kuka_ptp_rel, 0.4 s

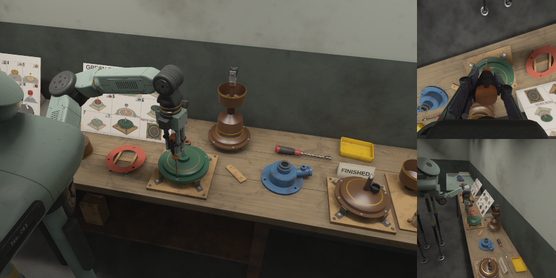R joints -22 107 66 115 64 103 -82, 528 -248 224, 0 0 -100, 29 96 0, 30. Torso joints 595. Base. Camera -224 -529 934, 74 16 -65, 22 -98 1

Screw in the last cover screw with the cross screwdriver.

PTP_REL {A1 -0.69, A2 0.43, A3 0.20, A4 0.21, A5 -0.18, A6 -0.43, A7 48.30}
GRIP(21.4)
